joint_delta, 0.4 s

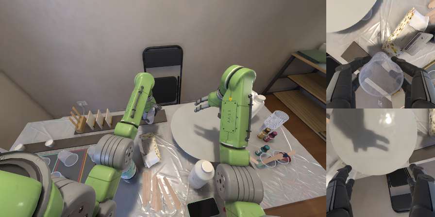R joints -3 -13 94 52 120 147 34, 554 -173 302, 34 2 -94, 0 100 2, 126, tips 18 -74 147, 18 74 147, -18 74 147, -18 -74 147. L joints -5 -1 91 17 50 -135 27, 552 155 185, 0 0 -100, -88 47 0, 42, tips 18 30 146, 18 -28 146, -18 -28 146, -18 28 146. Torso joints 672. Base. Camera 115 7 776, 65 10 -75, 14 -99 0

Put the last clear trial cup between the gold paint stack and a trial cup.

R501503498499501499501500 L500503497499500501500486t500497499i500505499m500505499r500495499 B430571500
